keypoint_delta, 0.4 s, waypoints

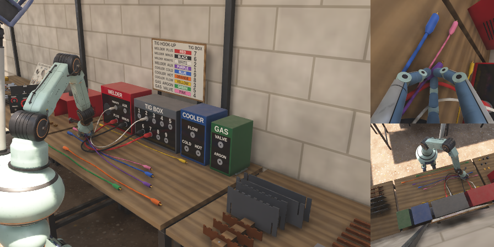R -611 760 1974, -24 74 62, 67 -33 66, 8, tips 0 -11 147, 9 6 146, -10 10 146. Base. Camera 782, 0 33 94, 100 -1 0

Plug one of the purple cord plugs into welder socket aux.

R491505513505497505494503494t500506497i494497497m506492497
